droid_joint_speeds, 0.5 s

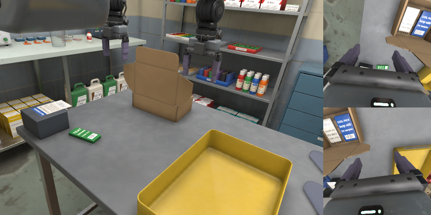R joints 104 39 -115 111 -71 5 -19, 446 -194 233, 0 0 -100, 0 -100 0, 94. L joints 104 39 -114 111 -72 4 -19, 446 195 232, 0 0 -100, 0 -100 0, 94. Torso joints 529. Base. Camera -236 -444 451, 78 44 -45, 53 -85 7

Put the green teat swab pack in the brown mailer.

[0.00, 0.00, 0.00, -0.02, 0.00, 0.00, -0.01, 0.00, 0.00, -0.01, 0.00, -0.02, 0.00, 0.01, -0.01, 0.00, 0.000, -0.147, 0.002, 0.002]
